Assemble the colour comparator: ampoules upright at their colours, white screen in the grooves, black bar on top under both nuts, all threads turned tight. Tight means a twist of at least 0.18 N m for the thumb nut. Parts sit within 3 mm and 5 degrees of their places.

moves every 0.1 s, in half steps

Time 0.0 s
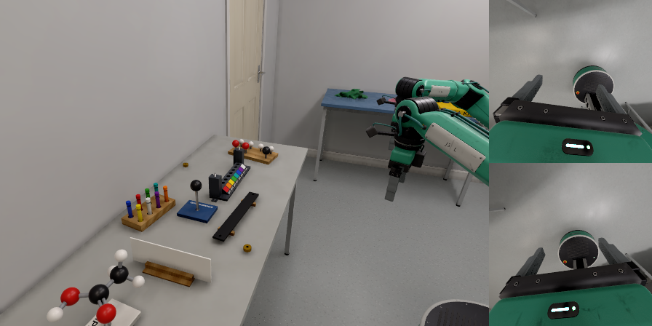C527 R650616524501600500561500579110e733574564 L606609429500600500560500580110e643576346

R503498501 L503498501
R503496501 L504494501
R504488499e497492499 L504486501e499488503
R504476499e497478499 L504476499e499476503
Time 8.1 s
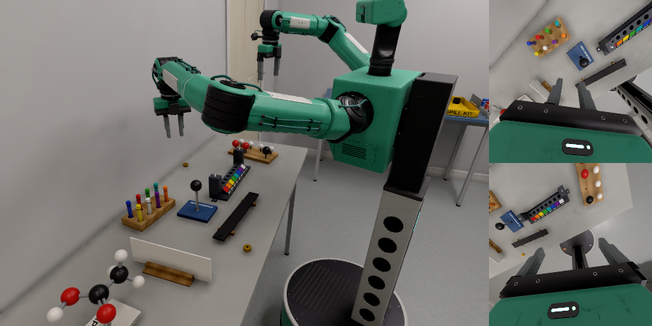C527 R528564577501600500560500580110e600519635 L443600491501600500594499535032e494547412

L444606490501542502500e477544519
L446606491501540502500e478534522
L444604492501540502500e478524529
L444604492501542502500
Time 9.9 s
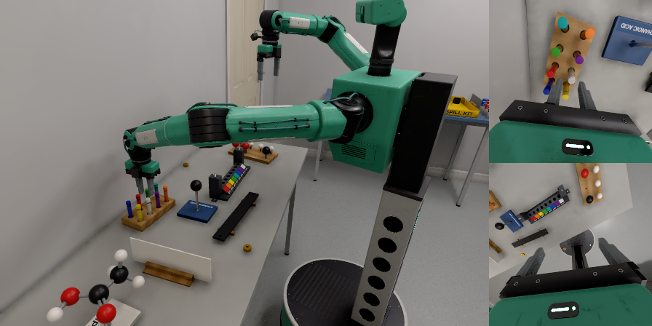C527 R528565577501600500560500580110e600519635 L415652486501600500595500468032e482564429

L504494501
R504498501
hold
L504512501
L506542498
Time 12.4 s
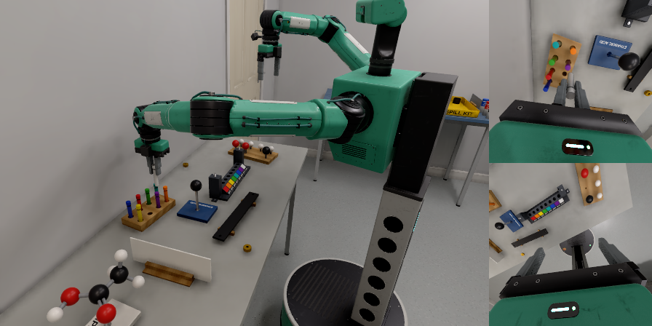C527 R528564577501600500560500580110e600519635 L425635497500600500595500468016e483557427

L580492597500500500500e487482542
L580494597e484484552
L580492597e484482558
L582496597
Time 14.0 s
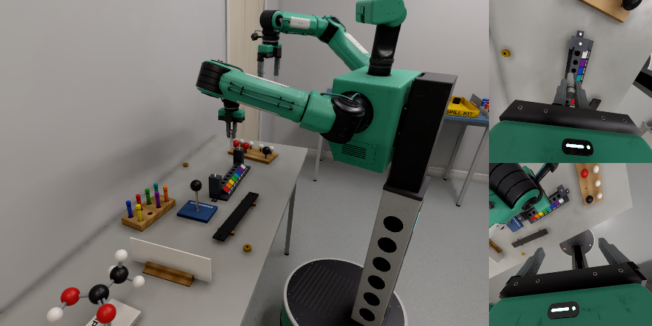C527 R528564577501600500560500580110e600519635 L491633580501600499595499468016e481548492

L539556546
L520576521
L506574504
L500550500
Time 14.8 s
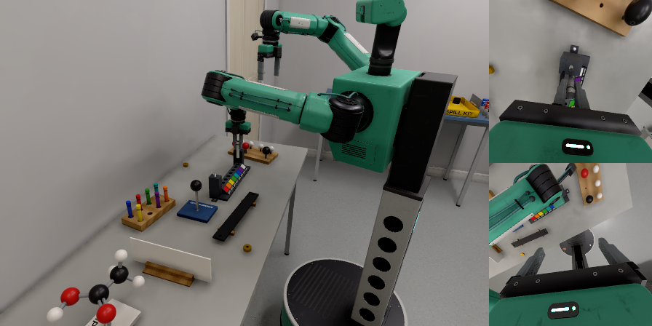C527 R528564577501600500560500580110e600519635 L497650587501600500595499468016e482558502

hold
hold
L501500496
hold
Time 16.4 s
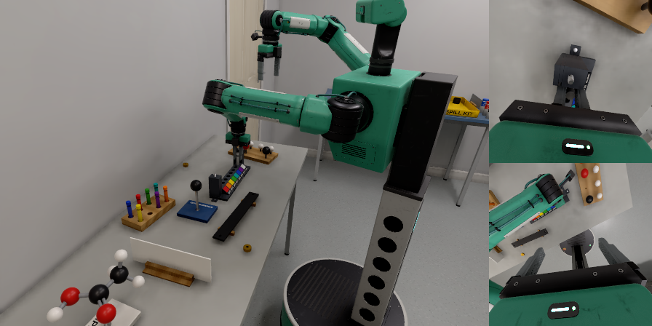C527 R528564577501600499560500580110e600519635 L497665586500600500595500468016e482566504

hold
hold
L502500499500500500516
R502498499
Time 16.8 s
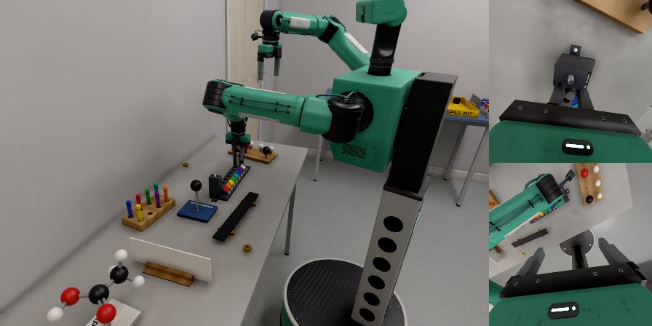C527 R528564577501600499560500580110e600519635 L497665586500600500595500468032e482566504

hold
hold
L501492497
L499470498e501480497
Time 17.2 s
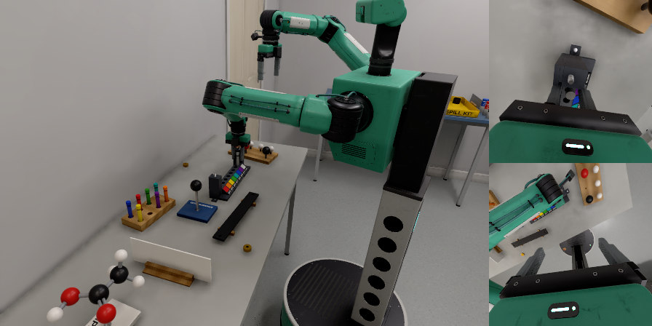C527 R528564577501600499560500580110e600519635 L497664586500600500595500468032e482566504

L498444494
L487432481
L471436464
L449460437e480480435
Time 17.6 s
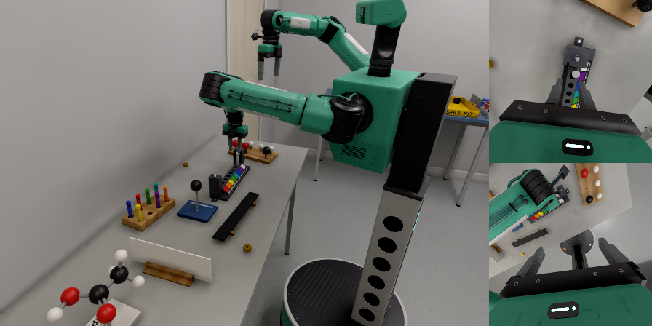C527 R528564577501600499560500580110e600519635 L492651580500600500595500468032e481558498

L431484416e478486417
L423498406e479498408
L423500406e483504408
L421498407e488502411
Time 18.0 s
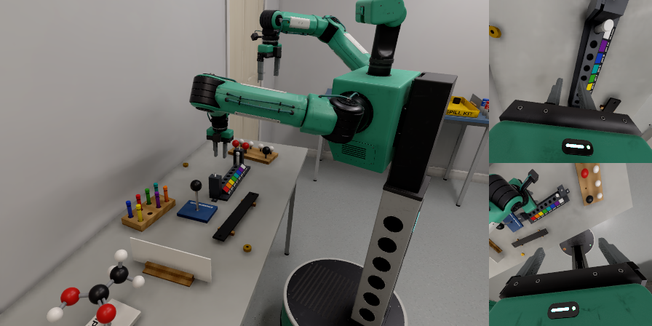C527 R528564577501600499560500580110e600519635 L475651561500600501595500468032e476556478

L424500408e493506418
L424500408e496512421
L423500406e501508422
L423500406
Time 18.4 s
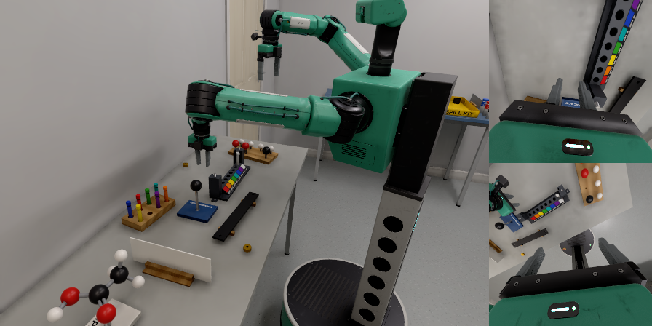C527 R528564577501600500560500580110e600519635 L458651540500600501595500468032e476557459

L424498408
L424498408e507512440
L424500408e509508446
L424498408e509510452
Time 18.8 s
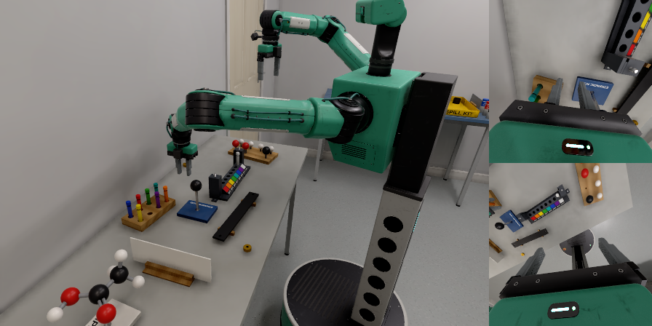C527 R528564577501600500560500580110e600519635 L441651520500600501595500468032e478559444

L424498408e508516457
L425500410e507516466
L428502413e506512475
L444502430
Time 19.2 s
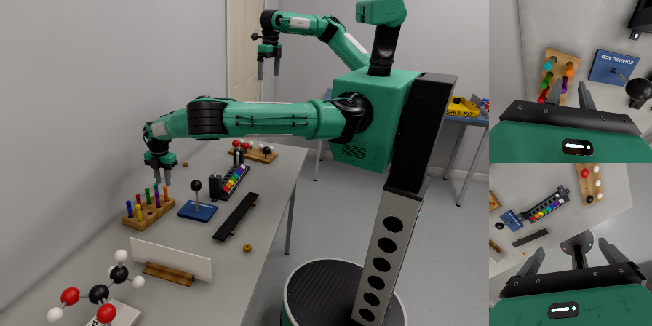C527 R528564577501600500560500580110e600519635 L425652501500600501595500468032e480562434

L462500450498500501500
L481498475
hold
L503496501
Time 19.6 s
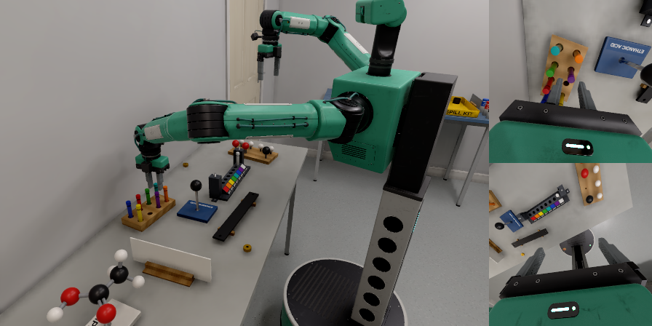C527 R528564577501600500560500580110e600519635 L421652496500600500595500468032e481563433

hold
hold
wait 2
L505496502
hold
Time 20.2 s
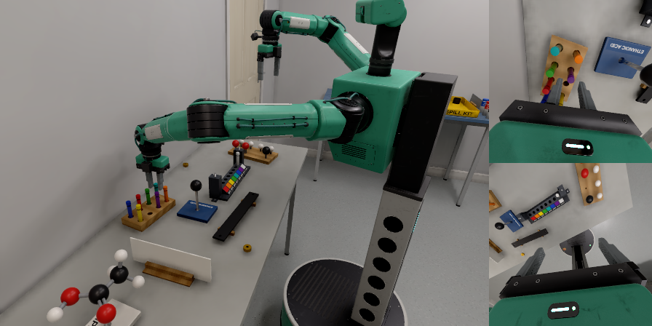C527 R528564577501600500560500580110e600519635 L421652497500600500595500468032e481563433

hold
hold
L501528497
L501558497501498497500
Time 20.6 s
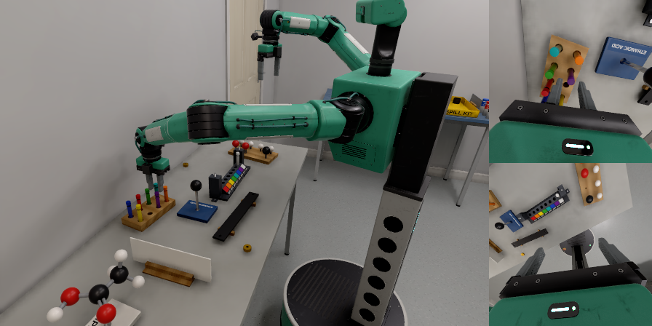C527 R528564577501600500560500580110e600519635 L421654496500600500595500468032e481564433

L504566499
L503550501500500500500e496534512
L504526501e496528508
L504506499e501512502
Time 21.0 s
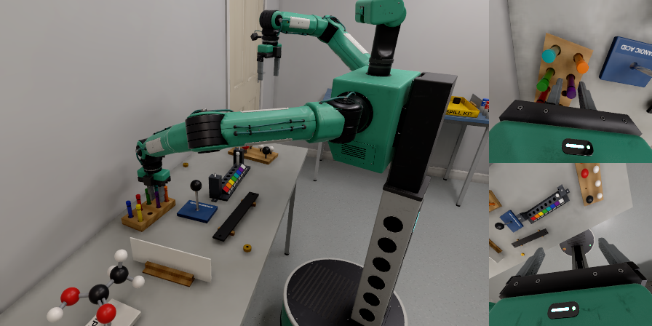C527 R528564577501600500560500580110e600519635 L421666496501600500595499468032e479570435

Le498502507
hold
hold
L502498499500500500480
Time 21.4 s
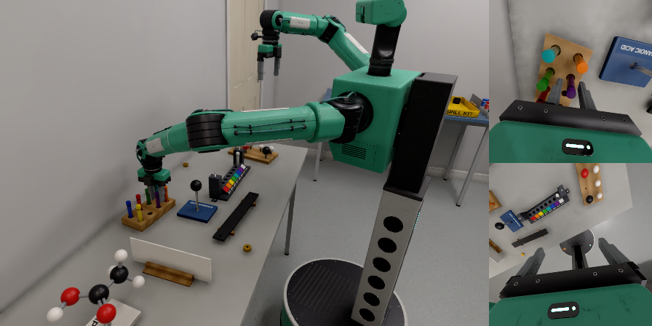C527 R528564577501600500560500580110e600519635 L421666496501600500595499468030e479570435

hold
hold
hold
L504492501
L503466501
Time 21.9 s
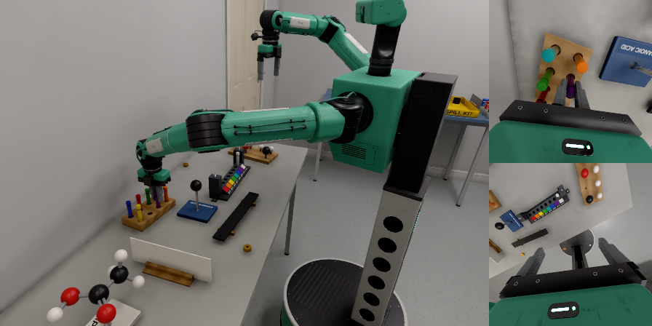C527 R528564577501600500560500580110e600519635 L421666496501600500595499468016e480570435

L503436501
L505402502
L511384507e509456484
L528390526
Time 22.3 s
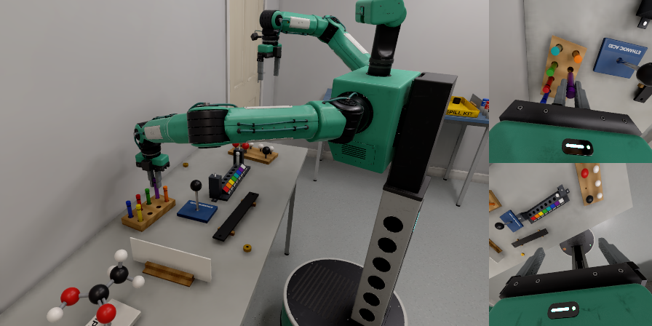C527 R528564577501600500560500580110e600519635 L422647497501600500595499468016e481564430

L549410551
L568446574
L581476588e490480537
L586492595e487486547
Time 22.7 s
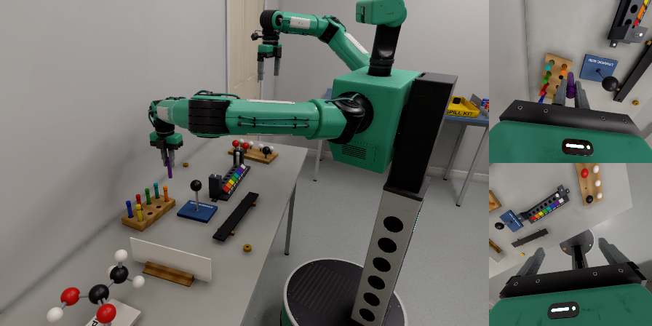C527 R528564577501600500560500580110e600519635 L435635511501600500595499468016e481558433

L588496597e485486556
L588500595e485488562
L588498595e485492568
L588498595e487492574
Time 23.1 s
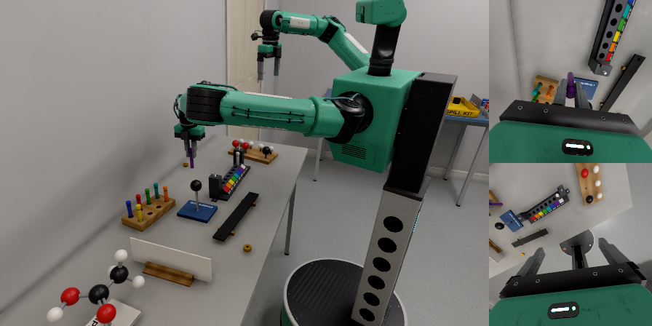C527 R528564577501600500560500580110e600519635 L450635529501600500595499469016e478555446

L588496595e489490580
L587496593501500502500e493488585
L588498595e496494592
L588498595e500496599
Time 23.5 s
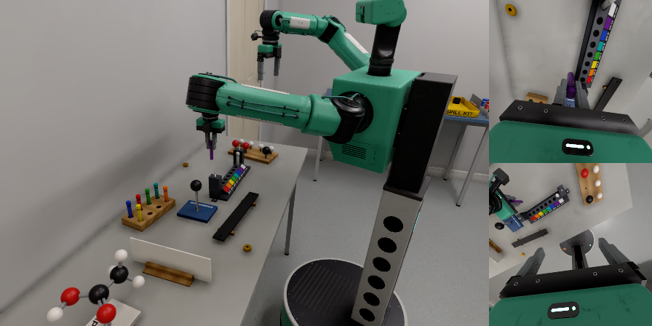C527 R528564577501600500560500580110e600519635 L471635552500600500595500469016e477552463

L588498595e505496600
L585500593e510502602
L581506588e514504597
L563532565e512518578
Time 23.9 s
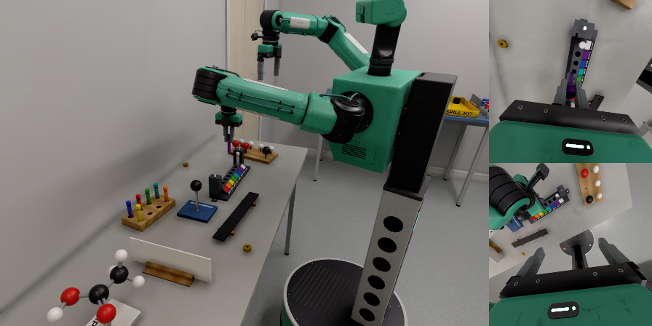C527 R528564577501600500560500580110e600519635 L489636572500600499595499469016e478552484

L542558543e508534559
L519568519e502544535
L506560504e500536517
L501536497
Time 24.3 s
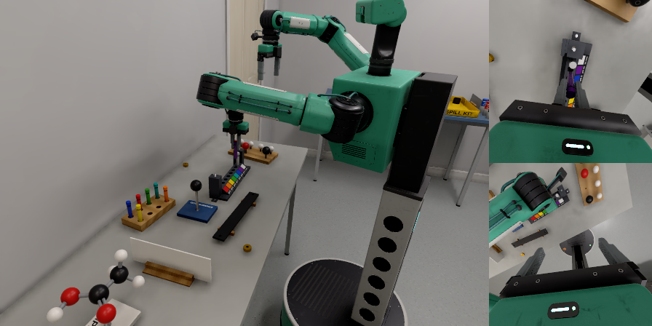C527 R528564577501600499560500580110e600519635 L494649578501600500595499469016e479558493

hold
hold
hold
hold
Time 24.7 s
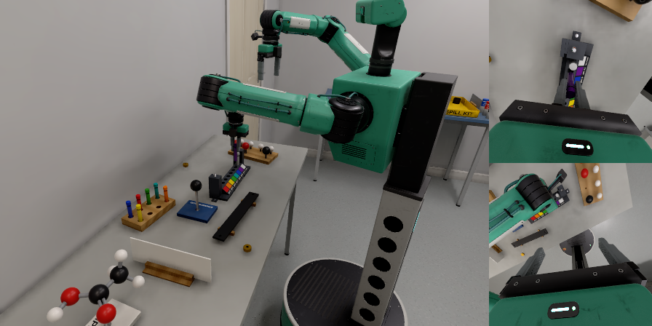C527 R528564577501600499560500580110e600519635 L494650578501600500595499469016e479559493

hold
hold
L499498498
hold
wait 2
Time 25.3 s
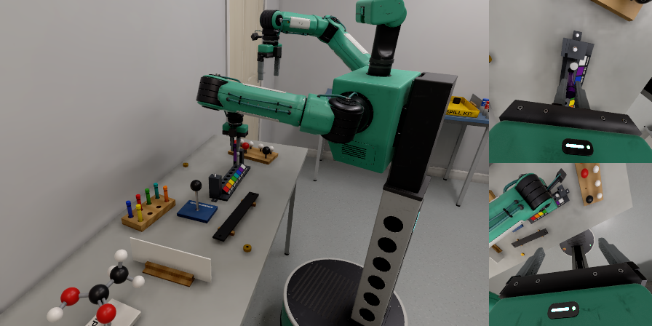C527 R528564577501600499560500580110e600519635 L494650578501600500595499469016e479559493

L506514498
L507528496
L505530496
L502526499
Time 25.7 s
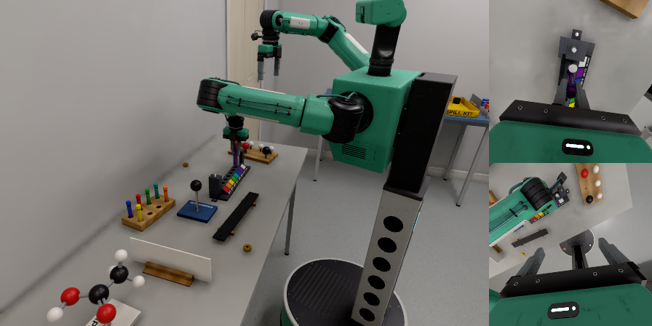C527 R528564577501600499560500580110e600519635 L494656578501600500595499468016e479562494

L502526499
L502526499
L502530499e502520512
L502534499e502520512
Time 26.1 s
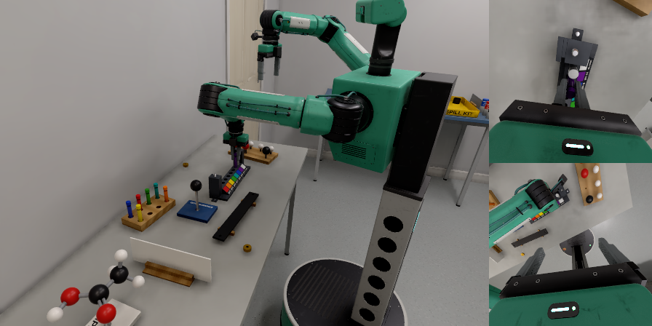C527 R528564577501600500560500580110e600519635 L494661578501600500595499468016e479566495

Re498502501 L502522499e503514508
Le501508504
hold
hold
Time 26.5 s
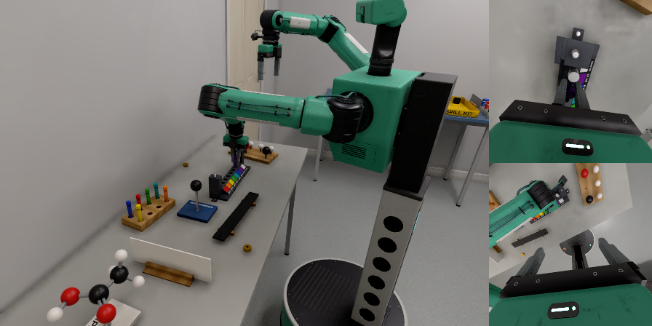C527 R528564577501600499560500580110e600519635 L494664578501600500595499468016e479567496

L502498499500500500516
hold
hold
hold
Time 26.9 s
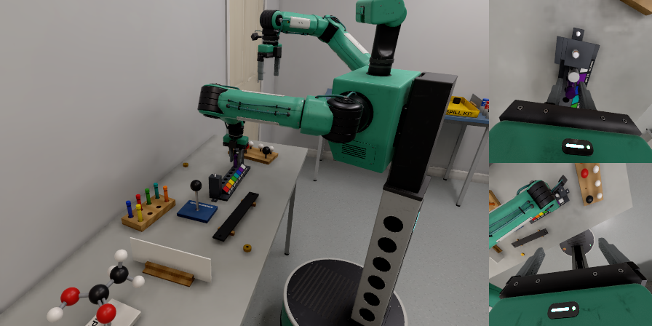C527 R528564577501600499560500580110e600519635 L494664578501600500595499468032e479567496

L502494499
L501468497
L497442492
L482432479e494466470
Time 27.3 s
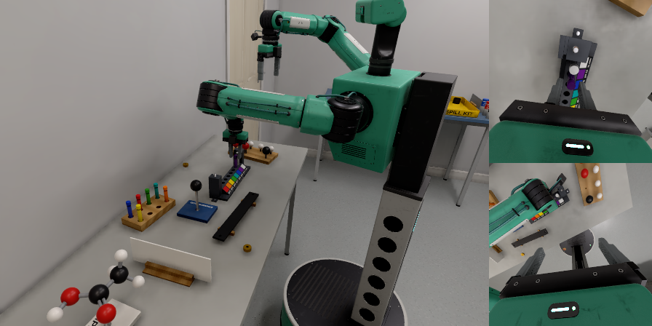C527 R528564577501600499560500580110e600519635 L494658577501600500595500469032e479564494

L463440460e490468453
L440464436e486482429
L423486419e486494416
L412498410e488502411
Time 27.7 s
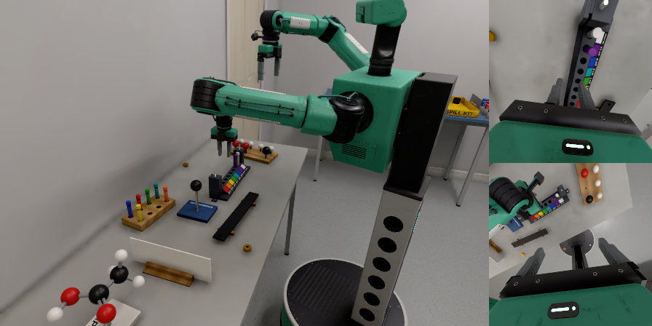C527 R528564577501600499560500580110e600519635 L479650563501600500595500469032e476559479

L412500410e492506416
L414500409e496508421
L414498409e500510420
L414498411e503508429
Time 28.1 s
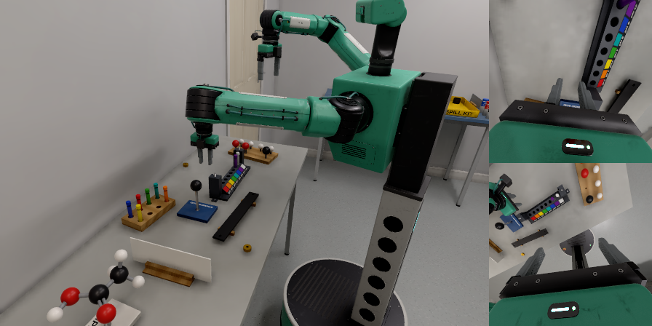C527 R528564577501600500560500580110e600519635 L460651543501600501595499468032e475560460

L414500409e505512435
L414500411e507512440
L416500410e508510449
L414498411e508512455
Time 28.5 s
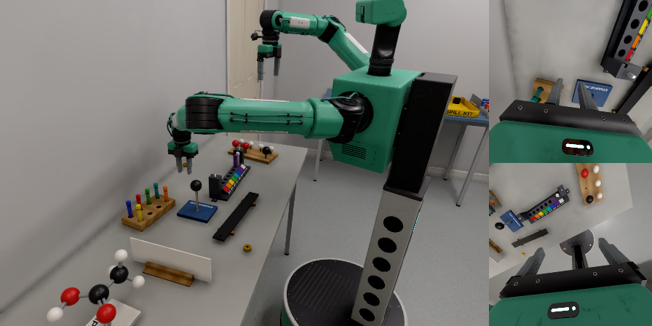C527 R528564577501600500560500580110e600519635 L443651526501600500595499468032e477562445

L415496413e507514464
L415498413e505514473
L416500410e502514482
L416500410e502510489
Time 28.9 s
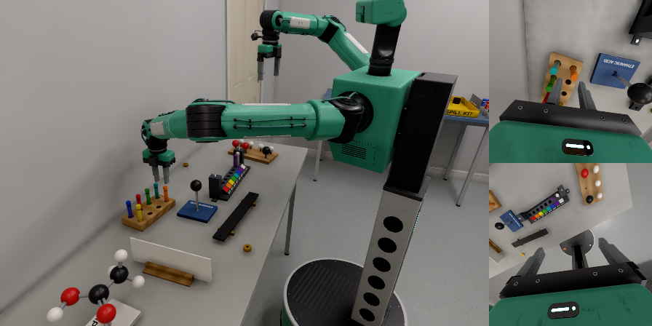C527 R528564577501600500560500580110e600519635 L424651506501600500595499468032e479564437

L414498411
L415498413
L420500415
L436502431
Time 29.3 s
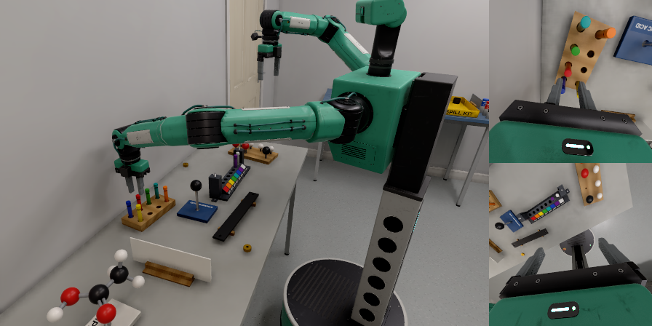C527 R528564577501600500560500580110e600519635 L404652485501600500595500468032e479568436

L454500452e490514527
L477498476e493508522
Le496502514
hold
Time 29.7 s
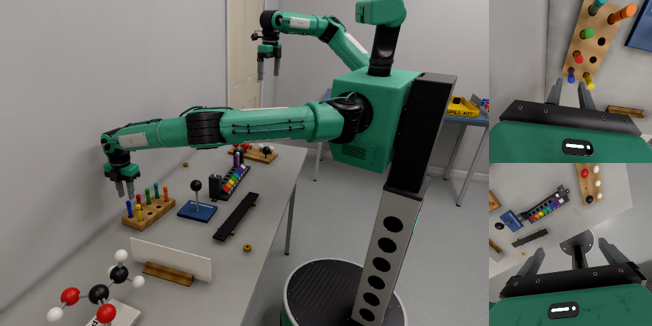C527 R528564577501600500560500580110e600519635 L399652480500600500595500468032e479569438

L504496501500500500500
hold
hold
hold
hold
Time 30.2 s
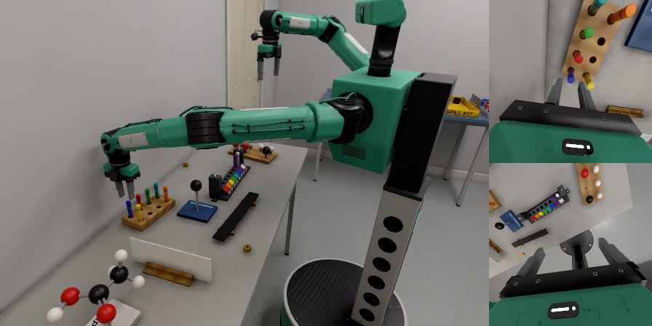C527 R528564577501600500560500580110e600519635 L399652480501600500595500468032e479569438

L505496502
L505494502
hold
L504496501
hold
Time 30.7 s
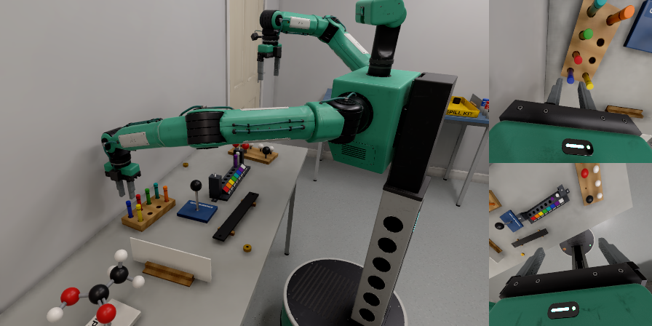C527 R528564577501600500560500580110e600519635 L400652481501600500595500468032e479569438

hold
L503528497
L503558497
L503566497
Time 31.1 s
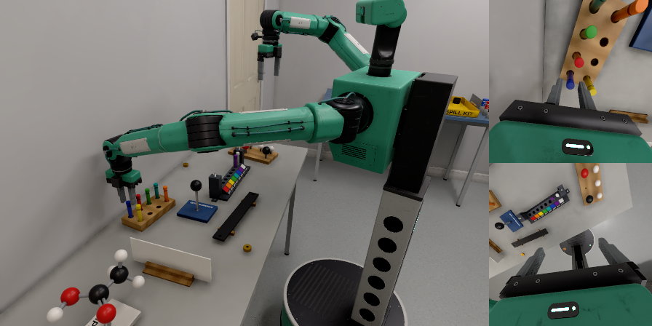C527 R528564577501600500560500580110e600519635 L400660480501600500595499468032e478573439

L502552499
L503528501498502501500
hold
hold
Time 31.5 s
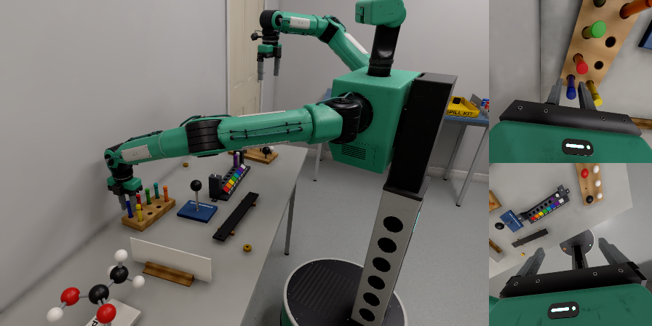C527 R528564577501600500560500580110e600519635 L399666480501600499595499468032e478577442

hold
L504496499
hold
L504496501500500500480
